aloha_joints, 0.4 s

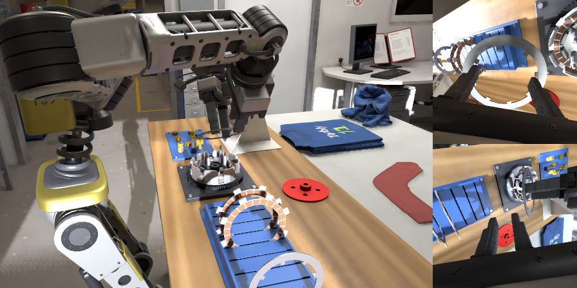R joints 50 115 -43 118 141 -80 18, 279 -350 261, 10 56 -83, 15 81 56, 22. L joints 90 -5 -84 94 -90 65 -121, 305 -216 191, -8 -51 -85, 62 65 -44, 79. Torso joints 434. Base. Camera -13 -915 468, 37 85 -37, 91 -41 -2
[1.573, -0.084, -1.468, 1.640, -1.564, 1.127, -2.112, 0.71, 0.878, 2.010, -0.750, 2.066, 2.464, -1.390, 0.308, 0.20, 0.434, 0.000, 0.000, 0.000]

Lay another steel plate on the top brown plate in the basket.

[1.630, -0.076, -1.557, 1.633, -1.516, 1.300, -2.064, 0.73, 0.733, 2.033, -0.641, 2.114, 2.222, -1.397, 0.384, 0.20, 0.433, 0.000, 0.000, 0.000]
